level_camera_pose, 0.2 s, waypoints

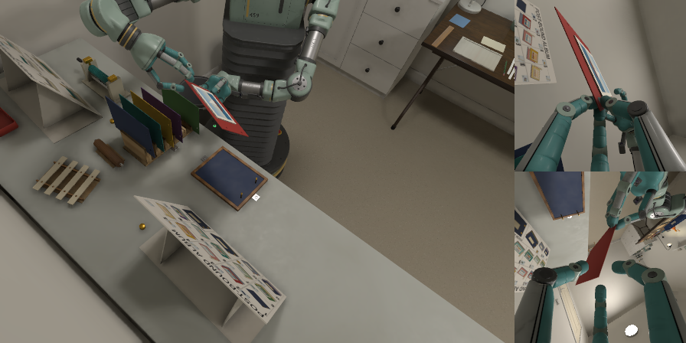R -120 601 696, 81 56 -15, 57 -72 39, 39, tips 0 -28 147, 24 14 146, -23 14 146. L -54 693 748, -12 -55 -83, 60 -70 38, 0, tips 0 8 146, 5 -4 146, -5 -4 145. Base. Camera 968, 10 82 56, 99 -12 0
R470650424581556485557428539039t500500500i500500500m500500500 L486673437488445417560430538000t500500500i500500500m500500500 B500500500

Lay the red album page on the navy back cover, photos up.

R462647425579559485560429536039t500499500 L486673437488446417560429537032t499475483i473521473m529518473
